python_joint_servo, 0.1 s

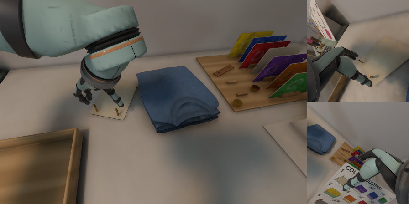R joints 19 111 72 101 165 -146 94, 421 -371 317, 0 0 -100, 100 0 0, 81, tips 13 -10 103, 18 89 104, 3 90 105. L joints 145 50 -102 108 -122 121 -66, 553 95 57, 5 -13 -99, -30 -95 11, 80, tips 13 7 104, 18 -86 105, 3 -85 105. Torso joints 35. Base. Head -4 24. Camera 325 -9 329, 63 -7 -78, -7 -100 3
right.servo_j([0.326, 1.939, 1.256, 1.769, 2.874, -2.552, 1.640])
right.gripper.move(0.081)
right.move_thumb(0.013, -0.010, 0.103)
right.move_index(0.018, 0.089, 0.104)
right.move_middle(0.003, 0.090, 0.105)
left.servo_j([2.532, 0.867, -1.772, 1.882, -2.131, 2.113, -1.151])
left.gripper.move(0.080)
left.move_thumb(0.013, 0.007, 0.104)
left.move_index(0.018, -0.086, 0.105)
left.move_middle(0.003, -0.085, 0.105)
torso.move(0.035)
base.move(0.000, 0.000, 0.000)
head.move(-0.077, 0.412)

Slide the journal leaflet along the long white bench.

left.servo_j([2.520, 0.868, -1.773, 1.891, -2.139, 2.102, -1.137])
left.move_middle(0.004, -0.086, 0.105)
